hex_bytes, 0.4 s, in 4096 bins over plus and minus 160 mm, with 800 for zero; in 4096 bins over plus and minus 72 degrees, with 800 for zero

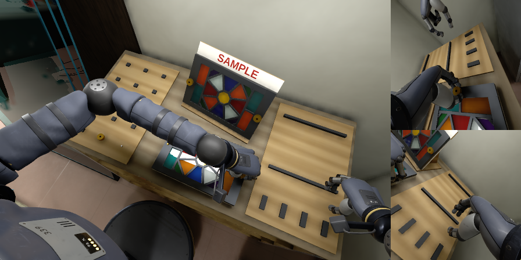R 352 596 72, 0 100 0, 19 0 98, 36, tips 15 21 124, 24 73 126, 6 72 125, -10 40 66, -21 39 60. L 129 661 148, 0 100 0, -100 0 2, 16, tips 15 -30 124, 23 -60 125, 6 -62 125, -10 -43 56, -22 -42 51. Base. Camera 708, -2 91 42, 100 3 0

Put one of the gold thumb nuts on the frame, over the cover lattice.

800800800800800800A188008008008008008008008008008008008008008008007FC8107F38027FEB0DFDA8007EB7F980380C800800800800800800800800800800800800800
